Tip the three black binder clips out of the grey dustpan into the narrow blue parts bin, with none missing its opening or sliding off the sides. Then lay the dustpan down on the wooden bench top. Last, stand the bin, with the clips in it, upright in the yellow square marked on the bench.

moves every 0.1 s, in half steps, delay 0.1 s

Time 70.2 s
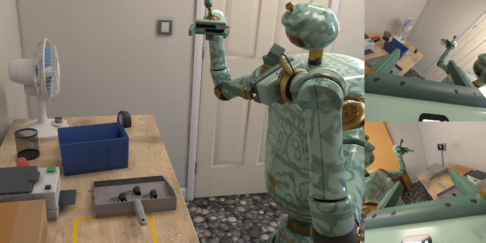C523 R524565605482507402402500518110e550631659 L538561474450507586579462549110e581627416

hold
R500504500e507504506 L500504500e511502493
R498518499e515514513 L498518499e529508481
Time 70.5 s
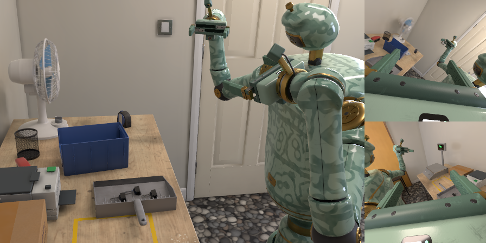C523 R524565605482507402402500518110e550631659 L538561474450506586579462549110e581627416

R498534499e518528516 L498536499e537520474
R496548499e515542513 L498548499e537530474
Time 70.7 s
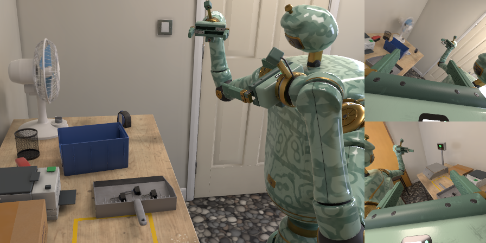C523 R523570604482507402402500518110e553635661 L538565474450507586579462549110e586630413

R498556499501500498500e512550508 L498556499e534538479
R500550500e505548506 L498550499e526538483
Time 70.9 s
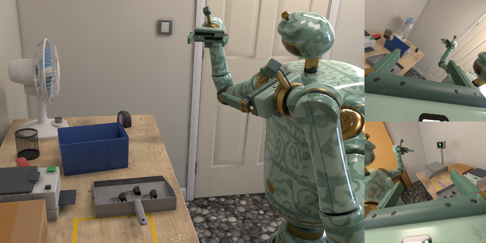C523 R523574604482507402402501518110e554637661 L537570474450507586579462549110e588631411

R502542501e501544504 L502542501e515534486
R502540501e499542504 L502540499e512532487
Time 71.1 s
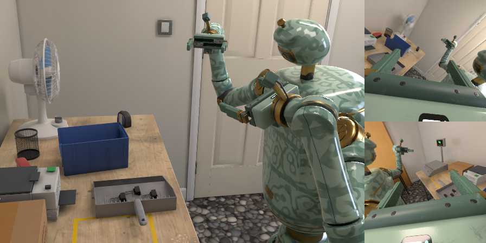C523 R523579604482508402402501518110e554642662 L537575474450507586579462549110e591636410

R502540501e497542503 L502540499e514532488
R504532499499500502500e494536505 L504534501e513524485
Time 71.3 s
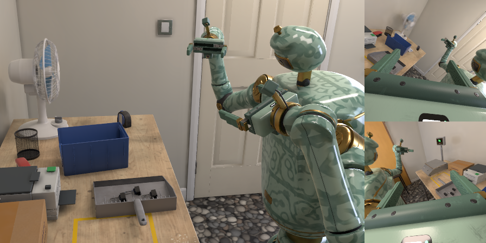C523 R523584605482508402402501518110e554647662 L537579474450507586579462549110e592639408

R506518500e494522507 L506518502e513508485
R506504502e498508506 L506502502e511498491
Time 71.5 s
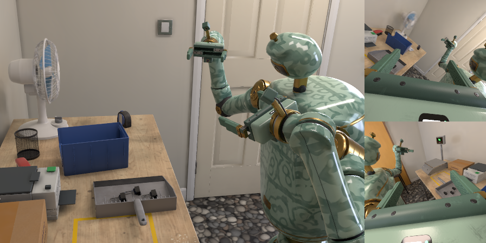C523 R523587604482507402402501518110e553652663 L538583474450507586579462549110e595642406

Le507496496
L504500501
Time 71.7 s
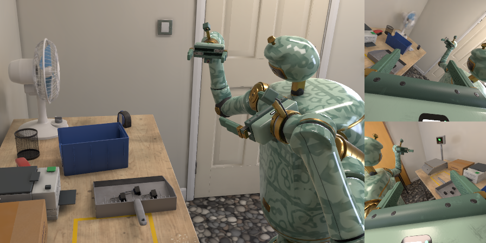C523 R524587605482507402402501518110e553652664 L538582474450507586579462549110e595642405

hold
hold
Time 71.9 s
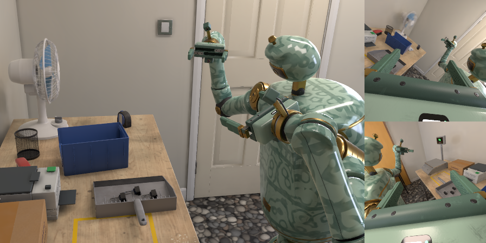C523 R524587605482507402402501518110e553652664 L538583474450506586579462549110e596641405

R496514486504498501460
R492528472508496500460
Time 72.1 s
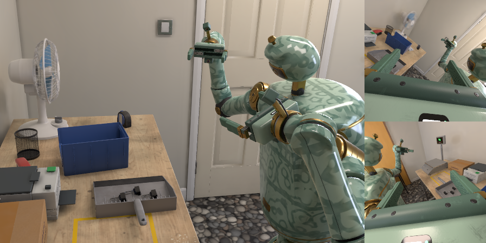C523 R524587604482507402402500518110e553652664 L538583474450507586579462549110e596642405

R483548453513492500460
R477562439516490501468
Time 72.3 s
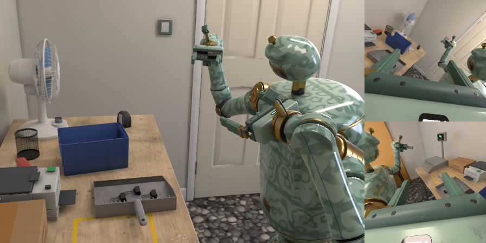C523 R522591601484511402401500516065e554653663 L538583474450507586579462549110e596642405

R477570430518490501500
R476574428520490502500
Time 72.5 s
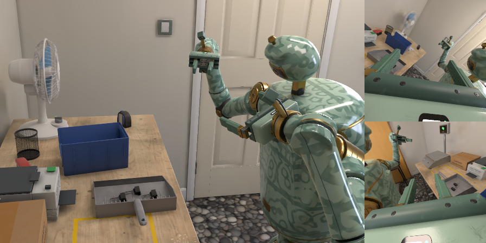C523 R520598593488517402401498512042e554653663 L538583474450507586579462549110e596642405

R476574428521490500500
R473574429521490500500
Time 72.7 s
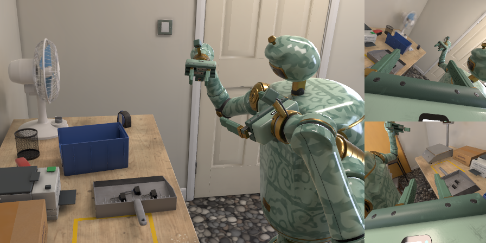C523 R517606586492524403400497507042e553653663 L538583474450507586579462549110e596642405

R473574429521490500500
R473576429520490502500e471472500
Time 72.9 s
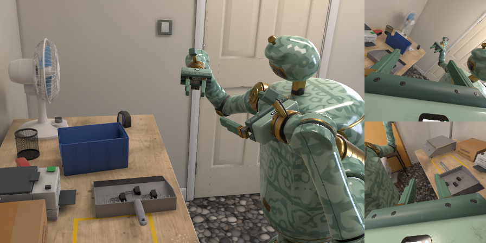C523 R515614578496531405400497503042e552651664 L538583474450507586579462549110e596642405

R475574430520492502500e459478490
R473574429520492502500e447488476
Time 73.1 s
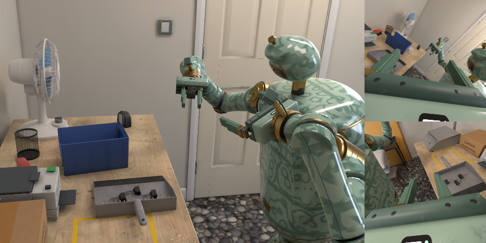C523 R512622570500538408400497498042e549648664 L538583474450507586579462549110e596642405

R473574431521490500500e438500463
R473574431521490500500e433512451
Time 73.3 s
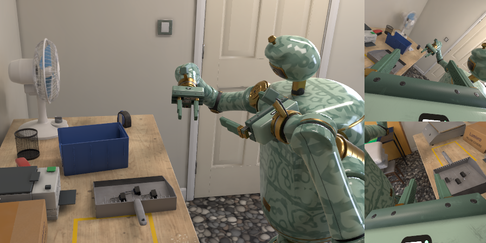C523 R510630562504545411400497494042e544646661 L538583474450507586579462549110e596642405

R473574431520490502500
R473572429520490502500
